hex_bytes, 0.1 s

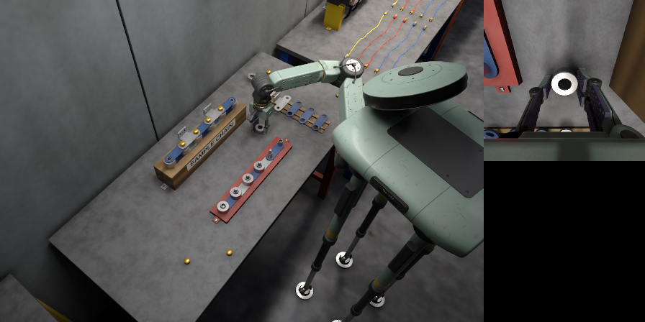R 75 1237 1054, 0 100 0, -79 0 61, 42. Base. Camera 1259, 0 81 58, 100 0 0

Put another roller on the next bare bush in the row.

83A7BB779800800800B9B800800800
